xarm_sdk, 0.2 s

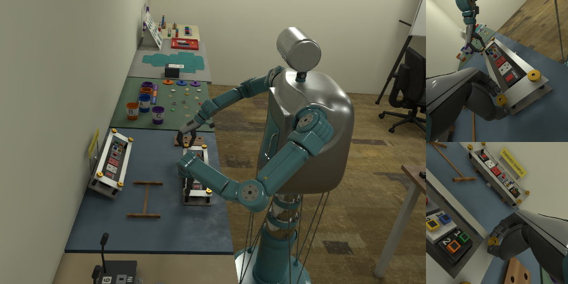R 455 -305 69, 0 1 -100, 99 12 0, 17, tips 13 29 124, 23 60 125, 7 62 125. L 455 63 72, 0 0 -100, -7 100 0, 38, tips 15 -20 125, 20 -73 126, 4 -73 125. Base. Camera 526 1341 1023, -11 -87 -49, -99 7 9
right.set_servo_cartesian([455.0, -305.2, 69.4, 179.8, -0.4, 96.9])
right.set_gripper_position(147)
right.move_thumb(13.4, 29.2, 124.1)
right.move_index(23.3, 59.9, 125.5)
right.move_middle(6.6, 61.6, 125.2)
left.set_servo_cartesian([455.3, 62.5, 71.7, 179.7, 0.1, -176.1])
left.set_gripper_position(335)
left.move_thumb(15.1, -20.3, 124.6)
left.move_index(20.5, -73.3, 125.7)
left.move_middle(4.3, -73.1, 125.4)
base.move(0.0, 0.0, 0.0)

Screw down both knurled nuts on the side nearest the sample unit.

right.set_servo_cartesian([455.0, -306.2, 70.4, 179.9, -0.3, 96.5])
right.set_gripper_position(25)
right.move_thumb(13.4, 30.2, 124.1)
right.move_index(23.3, 58.9, 125.5)
right.move_middle(6.6, 60.6, 125.2)
left.set_servo_cartesian([455.4, 62.6, 71.7, 179.7, 0.1, -159.6])
left.move_thumb(15.2, -20.5, 124.7)
left.move_index(21.3, -73.9, 125.1)
left.move_middle(4.4, -73.5, 125.3)
base.move(0.0, -0.1, 0.0)
